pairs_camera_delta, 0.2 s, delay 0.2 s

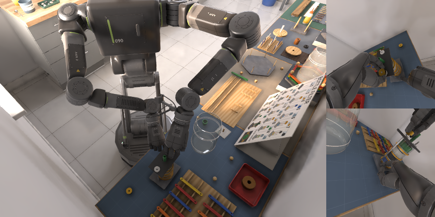R -8 198 961, 7 75 66, 23 63 -74, 0, tips 32 78 95, 29 109 122, 6 40 64, -10 37 59, -22 37 54. L 36 159 788, 2 61 79, 36 -74 56, 18, tips 15 -32 124, 23 -65 125, 6 -64 125, -10 -42 56, -22 -42 51. Base. Camera 893, -2 -61 -79

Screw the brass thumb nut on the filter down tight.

R: position x=-2 y=+2 z=+6 rotation rx=+1.5 ry=-0.5 rz=+0.6 thumb thumb_x=+0 thumb_y=+0 thumb_z=+0 index index_x=-1 index_y=-9 index_z=+2 middle middle_x=+0 middle_y=+0 middle_z=+1 ring ring_x=+0 ring_y=+0 ring_z=+0 little little_x=+0 little_y=+0 little_z=+1 | L: position x=-1 y=+1 z=+1 rotation rx=+0.4 ry=-5.4 rz=-6.6 grip=+1 thumb thumb_x=+0 thumb_y=+1 thumb_z=+0 index index_x=+0 index_y=-1 index_z=+0 middle middle_x=+0 middle_y=-1 middle_z=+0 ring ring_x=+0 ring_y=+1 ring_z=+0 little little_x=+1 little_y=+0 little_z=+0 | base forward=+0 left=+0 turn_left=+0.0
